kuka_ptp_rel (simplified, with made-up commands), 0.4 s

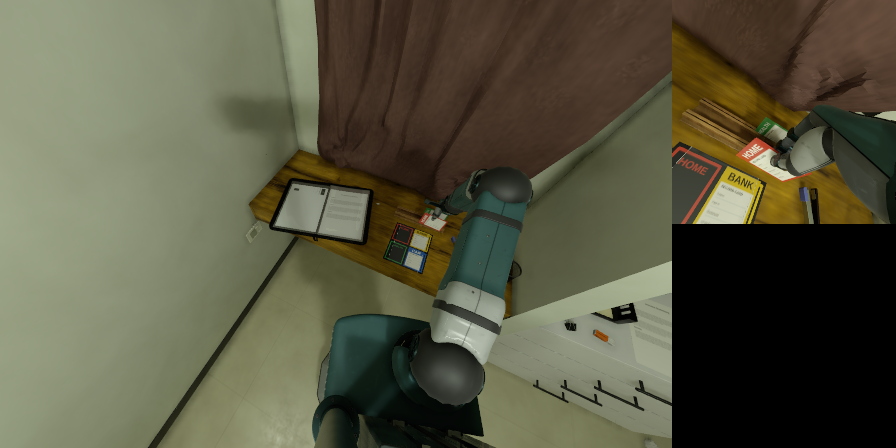R joints 18 62 85 1 10, 676 -175 912, -4 12 -99, 90 -43 -9, 0, tips 15 38 124, 21 49 125, 5 52 125. Torso joints 794. Base. Camera 10 183 1735, 56 8 -82, 14 -99 0

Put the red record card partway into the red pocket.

PTP_REL {A1 -2.43, A2 0.28, A3 0.04, A4 8.06, A5 25.00}
